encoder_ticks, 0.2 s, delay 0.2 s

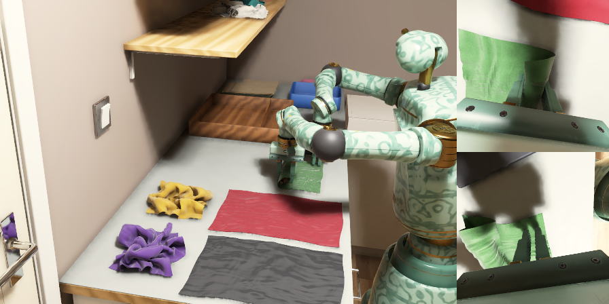R joints 113 27 -99 118 122 -98 34, 432 -73 23, 1 -1 -100, -100 5 -1, 10. L joints 108 22 -97 94 124 -101 10, 533 74 13, -1 1 -100, 100 -5 -1, 30. Torso joints 193. Base. Camera 466 1579 740, 16 -91 -39, -98 -19 3
3330,2354,917,3396,3438,928,2435,10,3282,2302,939,3112,3463,895,2157,30,193,0,0,2048

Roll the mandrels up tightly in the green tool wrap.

3317,2357,910,3406,3418,936,2440,10,3281,2302,939,3112,3462,896,2157,28,193,0,0,2048
